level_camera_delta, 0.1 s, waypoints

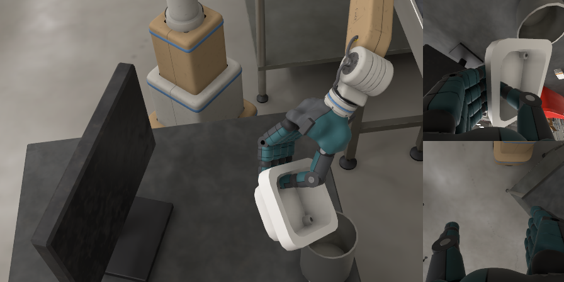R -804 1010 1109, 0 100 0, 77 0 -64, 156, tips 0 -96 181, 43 93 184, 14 93 184, -14 93 184, -43 93 184. L 60 969 653, -57 77 -28, 61 16 -78, 2, tips 0 15 178, 43 -12 182, 14 -12 182, -14 -12 182, -43 -12 182. Camera 1286, -7 79 61, 100 9 0

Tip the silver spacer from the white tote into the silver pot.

R500500501500500500500 L500499501500500500498t500487495i500507498m500507498r500507498l500507498
